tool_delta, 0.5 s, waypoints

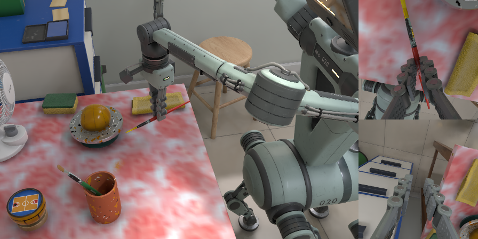R -73 591 1096, -6 100 -1, 19 0 -98, 22. L -60 664 760, 0 100 -1, -60 1 80, 8. Camera 751, 0 67 74, 100 1 0

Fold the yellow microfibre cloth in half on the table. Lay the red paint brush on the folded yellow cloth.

R500500500500500500500 L433604512499500548497
